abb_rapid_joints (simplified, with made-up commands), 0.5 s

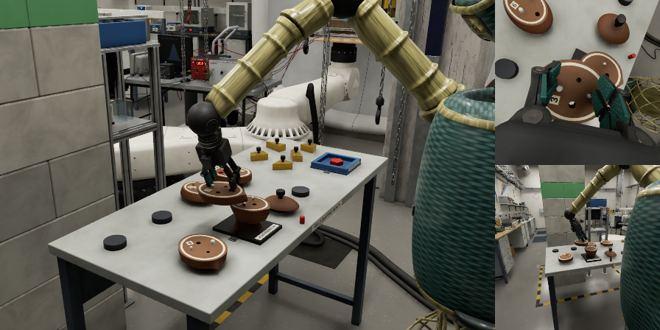R joints 139 -3 30 96 137 69 147, 723 -43 171, -3 -46 -89, -100 9 -1, 65. Torso joints 639. Base. Camera 228 1158 686, 31 -89 -34, -94 -33 1
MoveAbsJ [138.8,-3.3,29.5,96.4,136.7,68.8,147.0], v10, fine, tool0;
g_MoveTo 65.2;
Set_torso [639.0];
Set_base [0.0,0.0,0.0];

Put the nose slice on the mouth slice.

MoveAbsJ [140.1,-2.2,28.3,100.3,140.3,68.2,153.5], v80, fine, tool0;
g_MoveTo 55.4;
